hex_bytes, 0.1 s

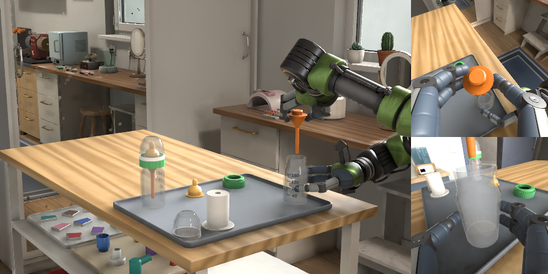R 221 448 1464, -98 17 -5, -6 0 100, 53, tips 0 -34 145, 12 36 147, -12 35 147. L 217 280 1462, -22 58 79, 97 19 13, 33, tips 0 25 146, 12 -24 146, -12 -26 147. Base. Camera 497, 0 22 98, 100 0 0

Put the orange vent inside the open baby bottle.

800800800800800800B2F8008008008008008008008008007CD80E825800800800C10800800800800800800800800800800800800
